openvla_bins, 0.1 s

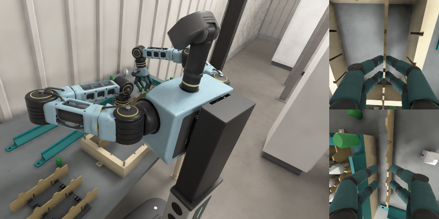R -126 -135 1327, 9 89 45, -86 -16 49, 22, tips 19 -19 131, 19 19 131, -19 19 131, -19 -19 131. L -203 83 1001, -15 81 56, -85 -40 36, 0, tips 19 8 130, 19 -7 131, -19 -7 131, -19 7 131. Base. Camera 760, 17 -80 -57

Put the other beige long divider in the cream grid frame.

127 134 132 128 128 128 29 128 130 128 128 126 128 128 126 128 128 130 128 127 132 131 128 128 128 0 128 128 128 128 128 128 128 128 128 128 128 128 128 128 128
